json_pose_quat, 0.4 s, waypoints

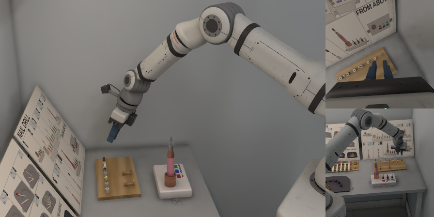R 806 -59 113, 39 12 -91, 29 -96 0, 18. Camera -39 972 724, 49 -79 -36, -85 -53 0
{"arm": {"position": [0.806, -0.059, 0.113], "rotation": [0.033, -0.967, -0.143, -0.208], "gripper": 0.018}}

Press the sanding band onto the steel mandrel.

{"arm": {"position": [0.829, -0.061, 0.086], "rotation": [0.029, -0.967, -0.137, -0.211]}}
